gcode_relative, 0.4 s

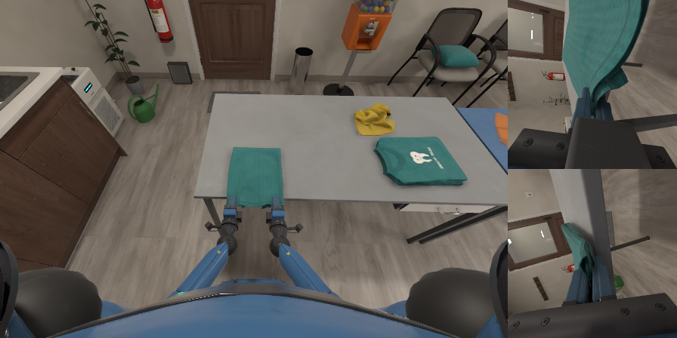R 496 -96 794, 95 -1 -31, -31 1 -95, 9. L 501 94 793, 95 -1 -31, -31 0 -95, 9. Base. Head 0 56. Camera 101 0 1631, 56 0 -83, 0 -100 0

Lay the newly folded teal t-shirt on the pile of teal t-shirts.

T1 G91 G1 X3.2 Y0.0 Z15.0 A0.0 B1.7 C0.0 S4.0
T2 G91 G1 X2.9 Y0.9 Z15.1 A0.0 B1.5 C0.0 S4.9
